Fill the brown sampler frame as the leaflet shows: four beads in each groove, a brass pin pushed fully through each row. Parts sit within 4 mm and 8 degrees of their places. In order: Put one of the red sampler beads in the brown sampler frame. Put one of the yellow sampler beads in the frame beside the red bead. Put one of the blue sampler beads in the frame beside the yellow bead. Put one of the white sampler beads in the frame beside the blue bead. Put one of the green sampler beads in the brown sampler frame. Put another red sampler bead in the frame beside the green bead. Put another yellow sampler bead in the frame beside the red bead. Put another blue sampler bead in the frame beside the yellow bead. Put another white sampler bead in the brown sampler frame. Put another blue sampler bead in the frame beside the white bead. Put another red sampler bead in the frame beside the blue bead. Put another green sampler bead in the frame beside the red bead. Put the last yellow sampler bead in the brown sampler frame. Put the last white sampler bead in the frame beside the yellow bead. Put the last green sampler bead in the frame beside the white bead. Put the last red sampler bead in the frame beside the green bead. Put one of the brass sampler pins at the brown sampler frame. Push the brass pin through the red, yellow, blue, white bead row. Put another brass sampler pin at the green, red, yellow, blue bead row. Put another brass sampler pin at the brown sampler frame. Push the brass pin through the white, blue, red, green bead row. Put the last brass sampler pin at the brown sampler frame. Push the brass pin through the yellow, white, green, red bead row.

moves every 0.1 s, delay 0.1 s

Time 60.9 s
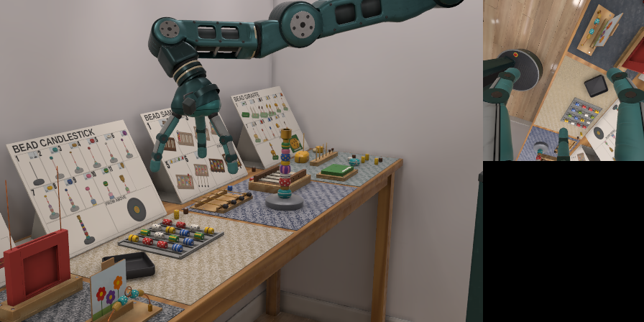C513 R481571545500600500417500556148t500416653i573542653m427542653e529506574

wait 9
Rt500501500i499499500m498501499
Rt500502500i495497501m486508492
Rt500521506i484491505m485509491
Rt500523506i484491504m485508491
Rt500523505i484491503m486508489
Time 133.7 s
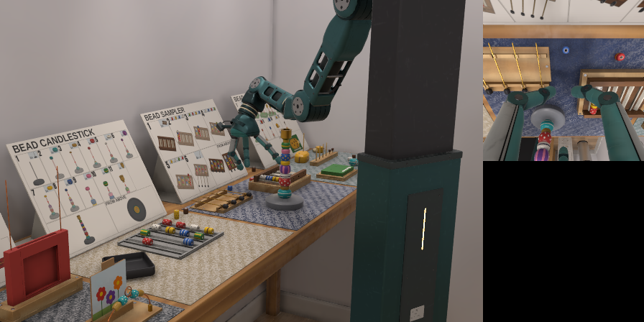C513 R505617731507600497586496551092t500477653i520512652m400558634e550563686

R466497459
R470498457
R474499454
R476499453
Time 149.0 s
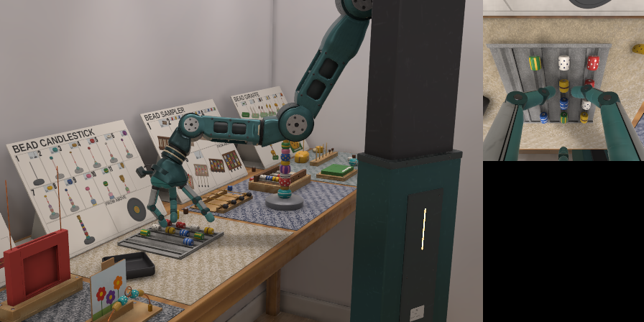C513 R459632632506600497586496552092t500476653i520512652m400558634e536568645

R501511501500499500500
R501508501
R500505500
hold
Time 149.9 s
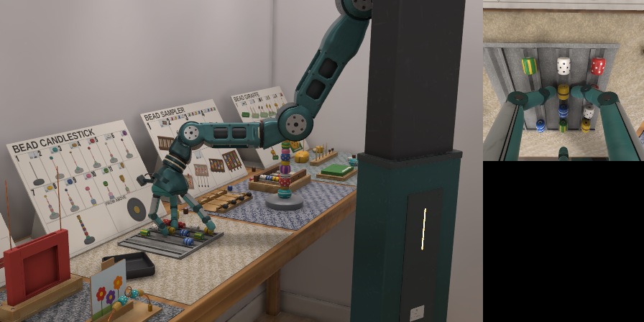C513 R459636632506600497585496552090t500479653i520511653m400558634e536568645

Ri496498500
Ri496498499
Rt500501499
Rt500502499i495497499
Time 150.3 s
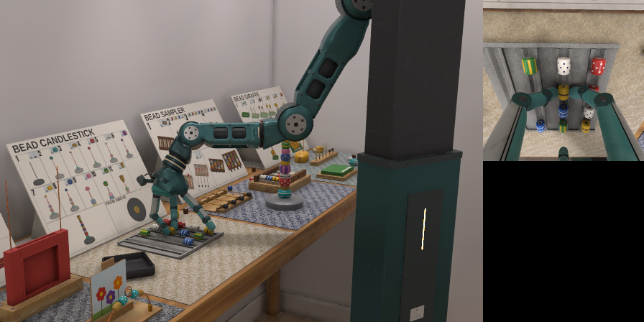C513 R459636632506600497585496552085t500481653i516509653m400558634e536568645

hold
Rt500503499i495497499
Ri494496497
Rt500504498
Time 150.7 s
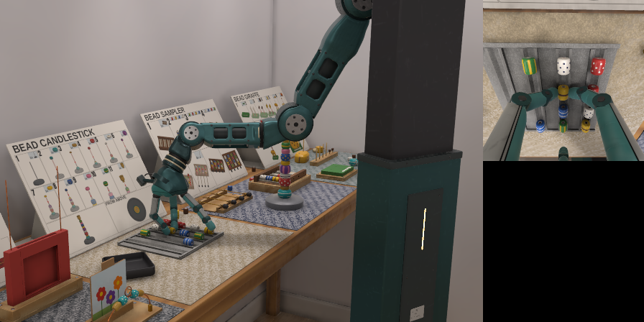C513 R459636632506600497585496552084t500482653i515509654m400558634e536568645

hold
R500498500
R500489500
R501478502
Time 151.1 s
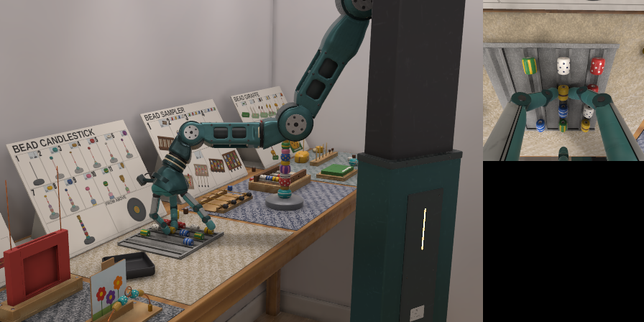C513 R459634632506600497585496552084t500482652i515508653m400558634e536568645

R504471510
R508469521
R512476536
R516485547
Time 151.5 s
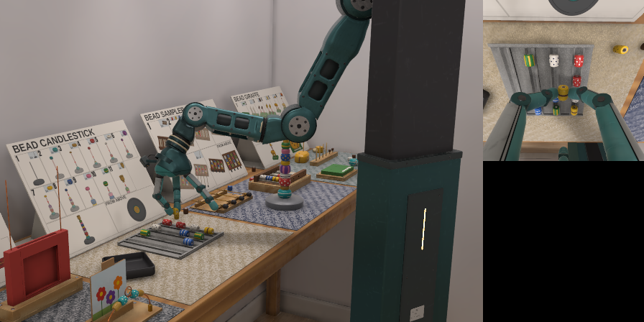C513 R462622641506600497585497552084t500482652i515508653m400558634e540570648

R518491551
R518492552
R518493552
R518494552
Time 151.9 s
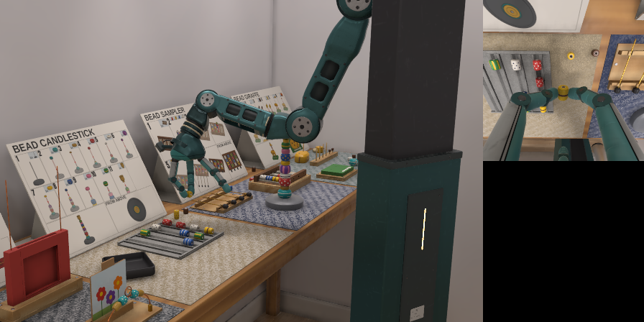C513 R470618661506600496585497552084t500482652i515508653m400558634e544571654

R518496552
R518497552
R519497552
R520498552
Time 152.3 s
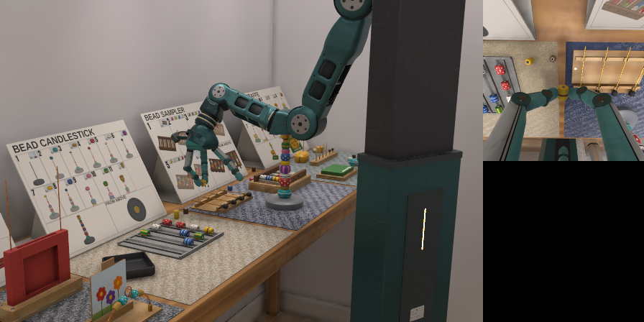C513 R478616683506600496585497552084t500482652i515508653m400558634e546571661

R520499551
R521499551
R522500551
R524501550
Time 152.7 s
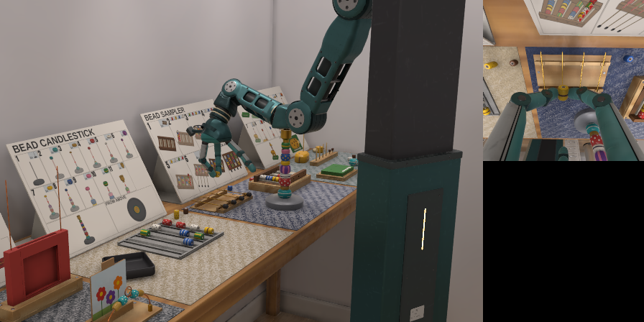C513 R487616705506600496585497552084t500482652i515508653m400558634e546569671

R526502548
R529502547
R533503544500501499500
R536505542
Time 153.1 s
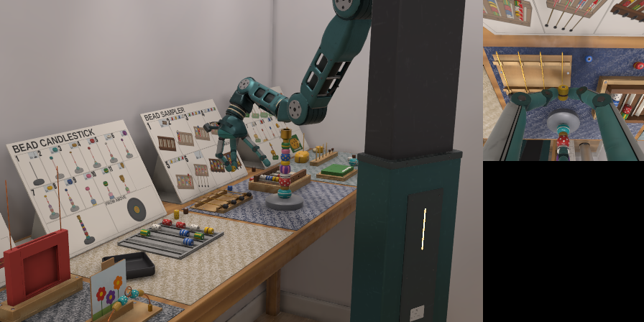C513 R499617726506600496585497552084t500482652i515508653m400558634e548565682

R539507539
R541507536501500500500
R543508534
R543508532
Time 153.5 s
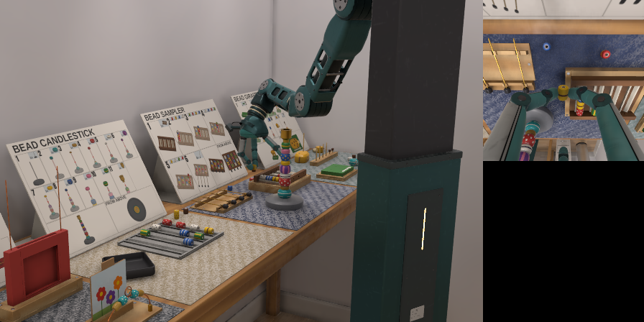C513 R517620743505600496586497552084t500482652i515508653m400558634e553561692

R536508526
R528507520
R517505512
R509503506
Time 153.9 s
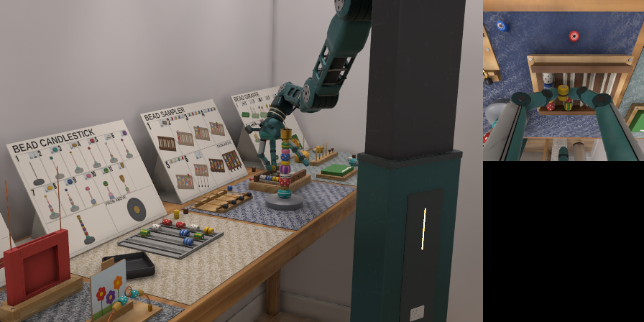C513 R532624753505600496586497552084t500482652i515508653m400558634e560555701

hold
hold
hold
R500501500
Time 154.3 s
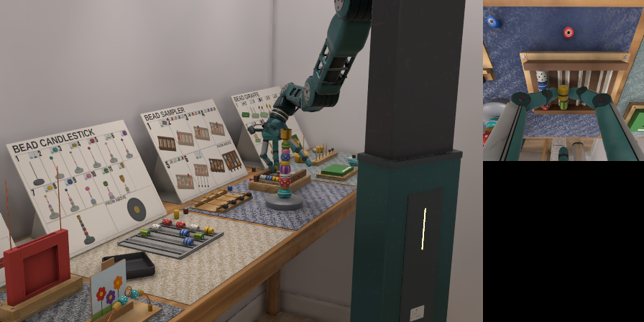C513 R533624754506600496586497552084t500482652i515508653m400558634e560555702

hold
hold
hold
R500505500
R500510500
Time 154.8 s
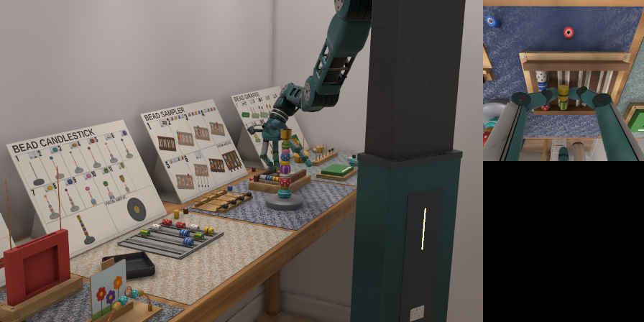C513 R533624754506600496586497552084t500482652i515508653m400558634e560555702

R500510501
R500508501
R501506500
R501504499
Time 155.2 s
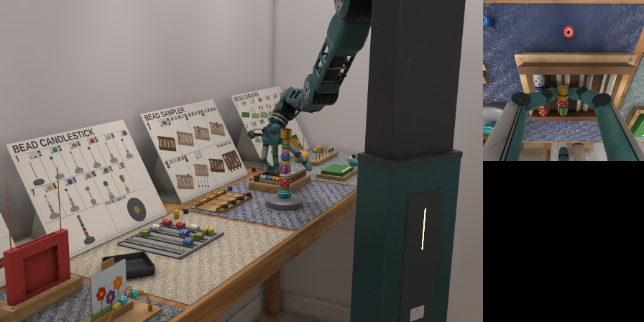C513 R533628754506600496586497552084t500482652i515508653m400558634e560554703

R502503499
R502502499
hold
hold
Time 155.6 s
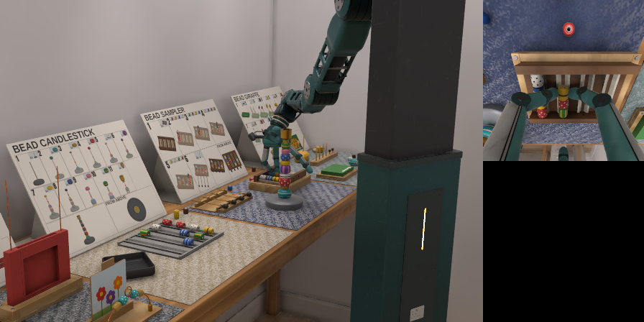C513 R533630754506600496586497552084t500482652i515508653m400558634e560554703

Rt500495500i503502500
Rt500496499
Rt500496499
Rt500497500i503502500
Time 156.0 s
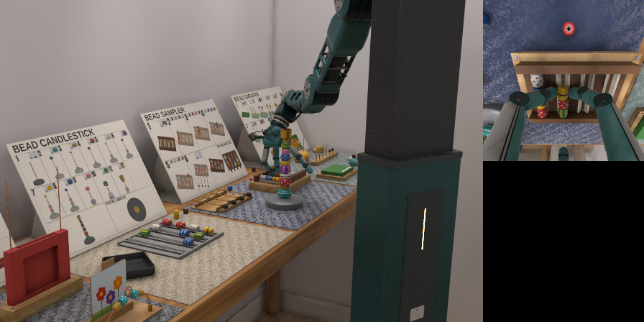C513 R533630754506600496586497552087t500479652i516509653m400558634e560554703

Rt500499501i503502500
hold
hold
hold
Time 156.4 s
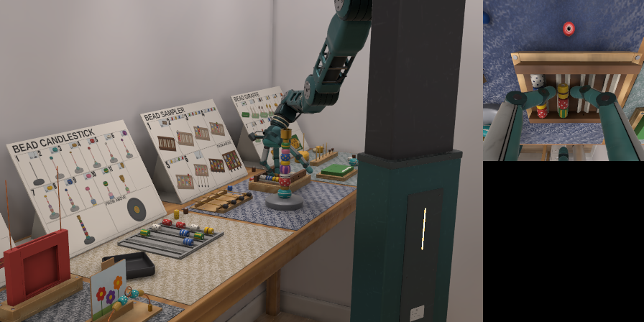C513 R533630754506600496586497552091t500477652i520511653m400558634e560554703

hold
R500489500
R498478498
R486478490
R473484480
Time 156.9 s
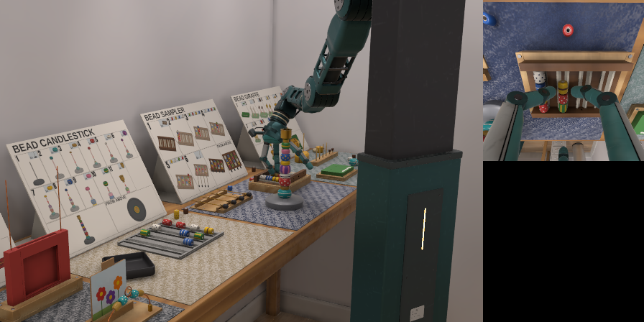C513 R533625754506600497586497552091t500477652i520512653m400558634e561556701

R463489474
R458493471
R457495469
R459495467
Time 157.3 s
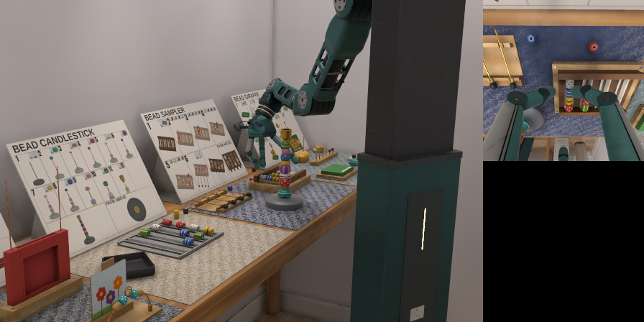C513 R516619742506600497586496552091t500477652i520512653m400558634e553561691

R461495465
R464496462
R468496459
R473497455
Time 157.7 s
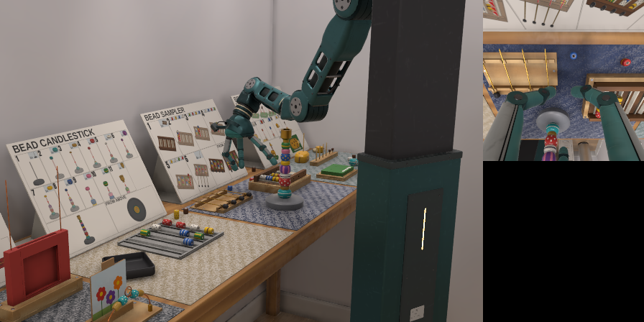C513 R501617728506600497586496552091t500477652i520512653m400558634e549564685

R478497452
R482498450
R485499450
R487500449
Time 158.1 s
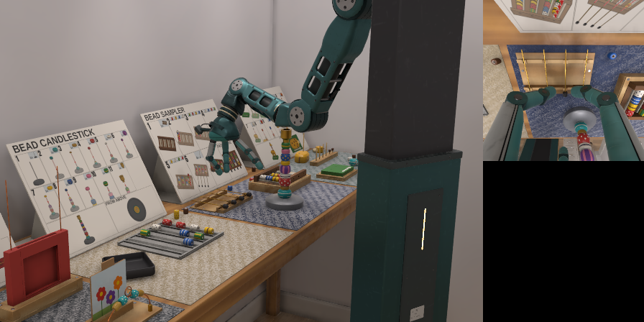C513 R491616708506600497586496552091t500477652i520512653m400558634e548569673

R489500449
R490500448
R491501448
R491502448
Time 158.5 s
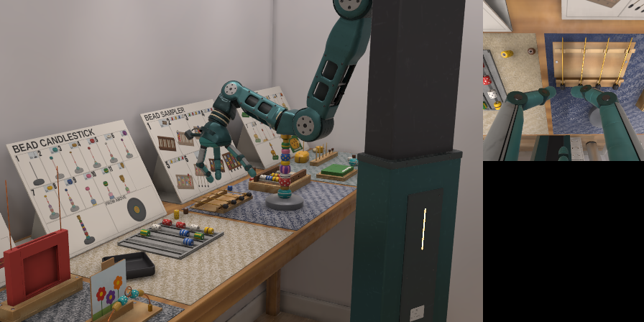C513 R485616685506600497586496552091t500477652i520512653m400558634e551572662

R492502448
R492502448
R492502448
R492503448
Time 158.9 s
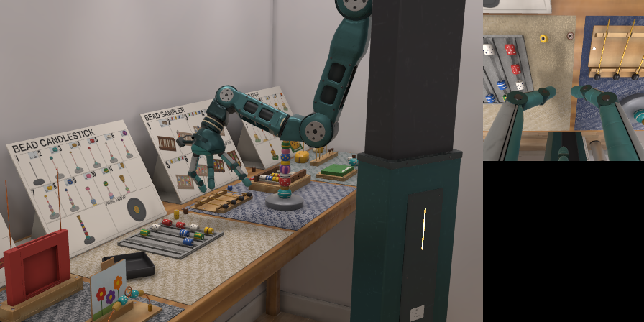C513 R481617660507600497586496552091t500477652i520512653m400558634e554574652

R492505448499500501500
R492507448
R493508448
R492508448
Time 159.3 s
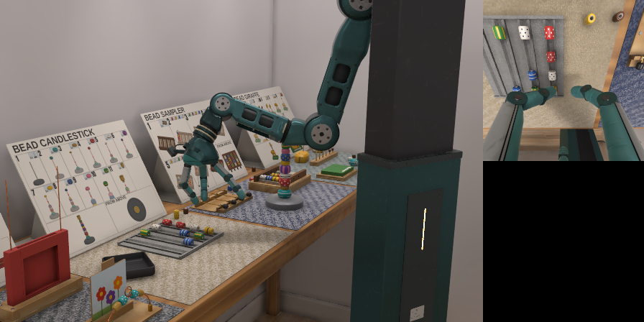C513 R478619640506600497586496552091t500477652i520512653m400558634e554574648

R492509449
R493511450
R495514461
R497517473
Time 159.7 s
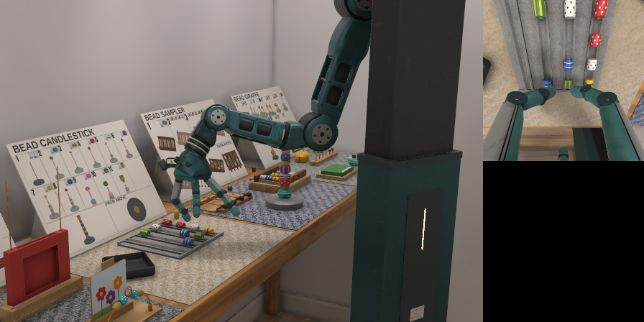C513 R474624615506600497586496552091t500477652i520512653m400558634e549573640

R498514487
R499509496
R500504500
hold
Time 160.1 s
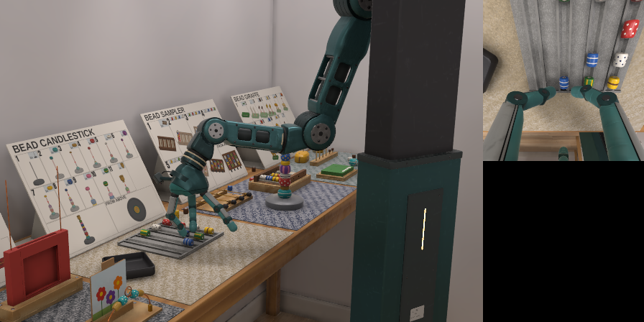C513 R473629610506600497586496551091t500477652i520512653m400558634e548573639

hold
hold
hold
R500506501
R501512501
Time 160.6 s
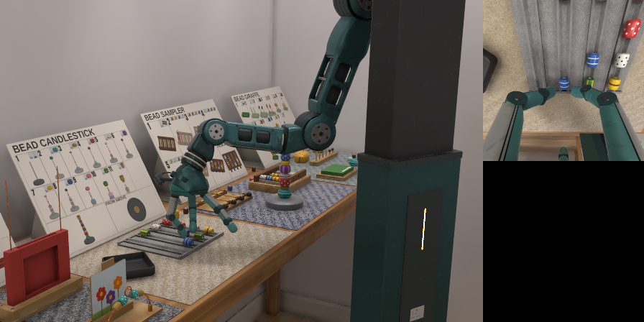C513 R473629610506600496586497552091t500477652i520512653m400558634e548573639

R501513501
R500511500500499500500
R500508500
R500505500
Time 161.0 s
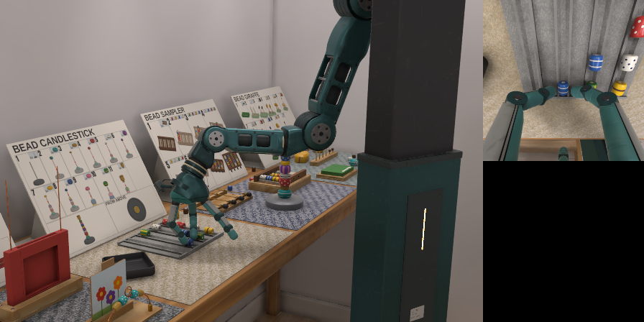C513 R473634611506600496585497552091t500477652i520512653m400558634e548573639

hold
hold
hold
Rt500505500i497498500
hold
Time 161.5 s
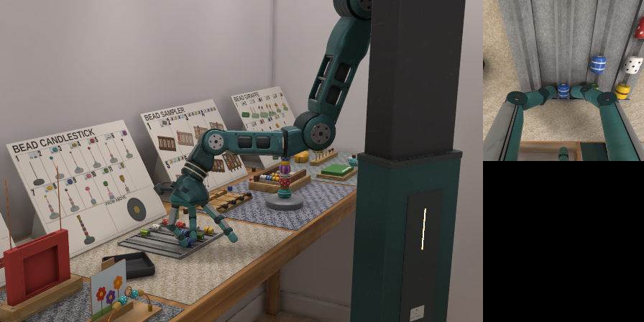C513 R473636611506600496585497552091t500477652i520512653m400558634e548573639

Ri496498500
Rt500502500i496498500
Ri496498499
Ri495497499
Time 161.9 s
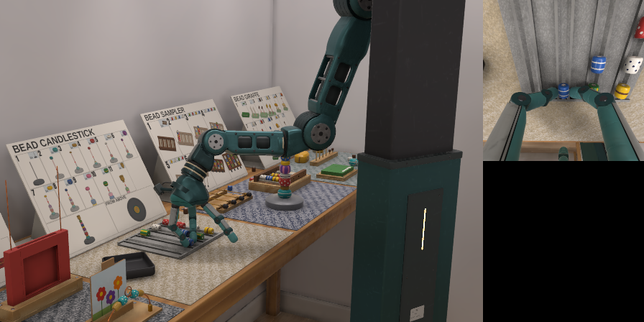C513 R473636611506600496585497552085t500481653i516509653m400558634e548573639

Rt500502500i494497498
Rt500503499i494497498
Rt500504499i494496497
Rt500505498
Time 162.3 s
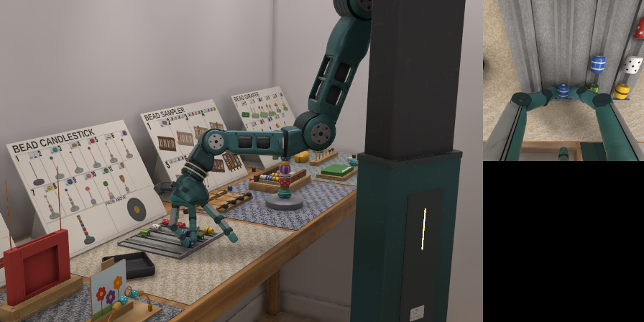C513 R473636611506600496585497552084t500481653i515508653m400558634e548573639

Rt500506498
hold
R500498500
R500489500
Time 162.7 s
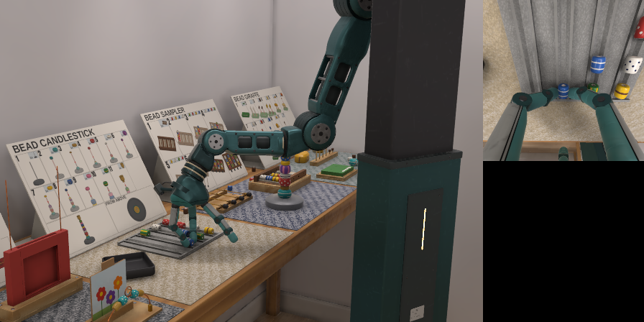C513 R473636611506600496585497552083t500482653i515509653m400558634e548573639

R500478502
R501471510
R503470522
R504478536
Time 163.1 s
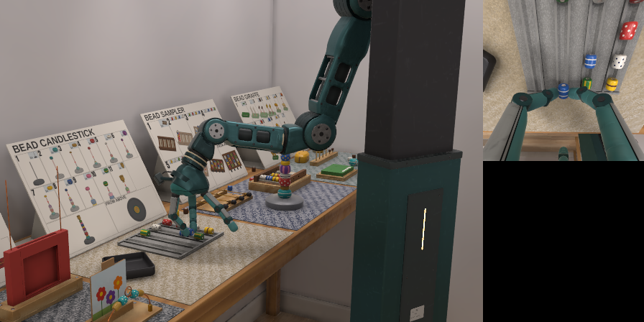C513 R473627612506600496585497552083t500483653i515509653m400558634e549573640

R505486547
R506491551501500499500
R506492552
R506494552
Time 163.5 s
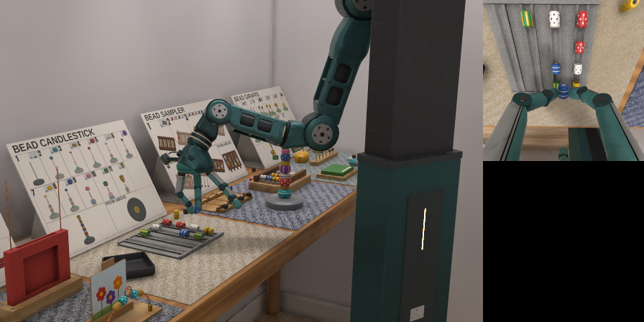C513 R476620631506600496585497552083t500483653i515509653m400558634e552574645

R506495552
R507495552
R507496552
R507497552
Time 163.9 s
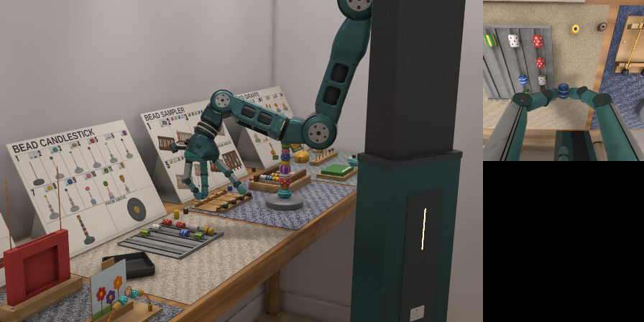C513 R479617656506600496585497552083t500483653i515509653m400558634e553574653

R508498551
R509498551
R509499551
R510499551
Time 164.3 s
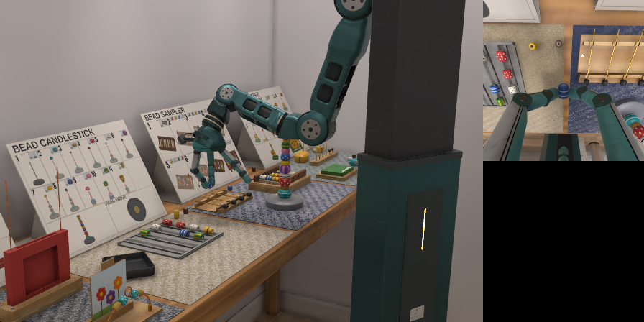C513 R483616676506600496585497552083t500483653i515509653m400558634e552573658

R511499551
R512499552
R514500551
R516501550
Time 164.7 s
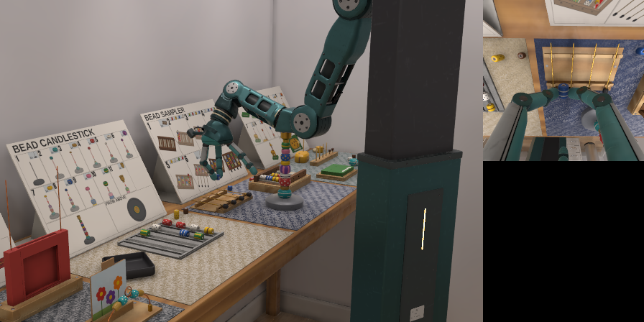C513 R488616701506600496585497552083t500483653i515509653m400558634e548569671

R517502549
R520502548
R524503546
R528504544
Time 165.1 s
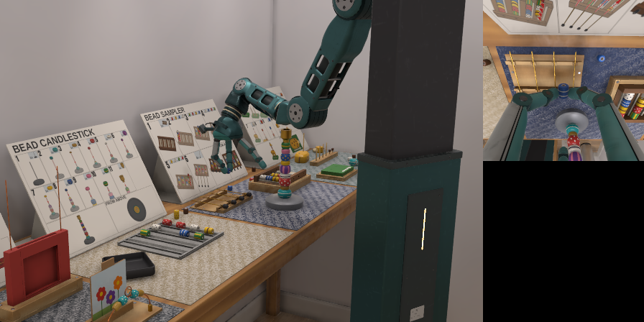C513 R497617722506600496585497552083t500483653i515509653m400558634e548565683

R531505542
R534506539
R536507537
R538508536
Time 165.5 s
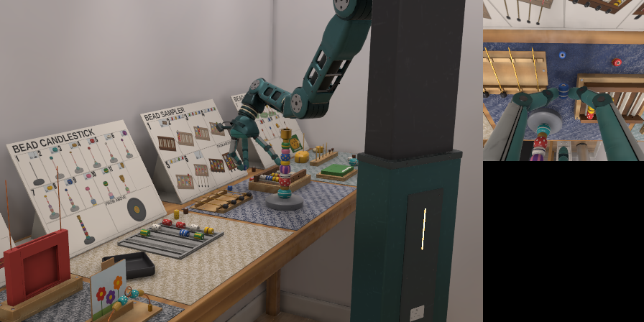C513 R509619738506600496585497552083t500483653i515509653m400558634e551561691

R537508534
R531507529
R525506522
R515505513
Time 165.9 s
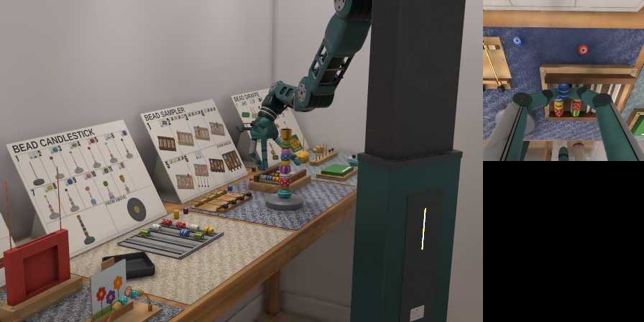C513 R524623752505600497585497552083t500483653i515509653m400558634e556555701

R507503506
R502501502
hold
R500500500
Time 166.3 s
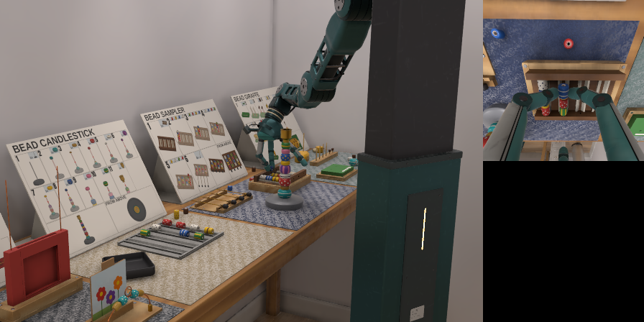C513 R529624756506600497585497552083t500483653i515509653m400558634e558552705

hold
hold
R500505500
R500509500
R500510500500500499500
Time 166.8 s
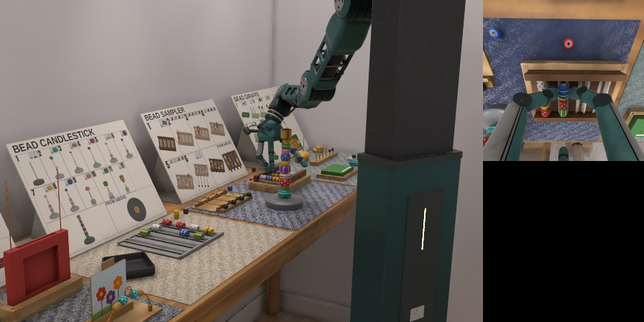C513 R529626756506600497585497552083t500483653i515509653m400558634e558551706

R500508500500501499500
R499506500
R500504500
R500503500
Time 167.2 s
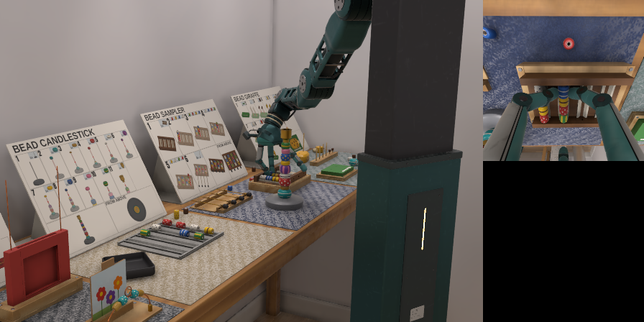C513 R529629756507600497586496552083t500483653i515509653m400558634e557550707

hold
hold
hold
Rt500496499i503502500
hold
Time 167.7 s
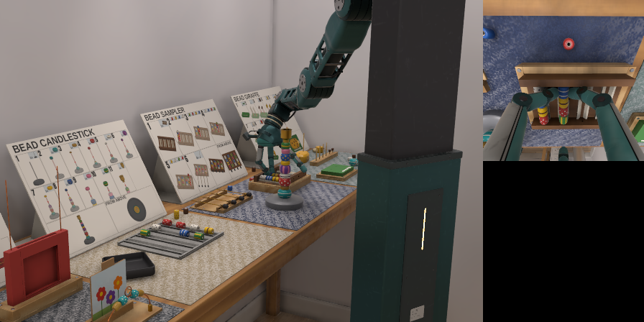C513 R529629756507600497586496552084t500482653i515509653m400558634e557550707

hold
Rt500495500i503502500
Rt500497501i503502500
hold
